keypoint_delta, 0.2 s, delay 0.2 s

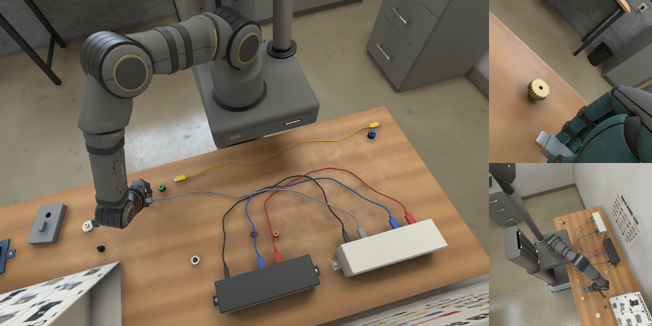R -352 728 297, 0 100 0, -12 0 99, 12, tips 12 24 105, 17 48 106, 4 49 105. Base. Camera 769, -7 87 49, 100 8 0

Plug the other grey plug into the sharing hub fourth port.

R534443480504499514495499487t503520494i500487495m500495498
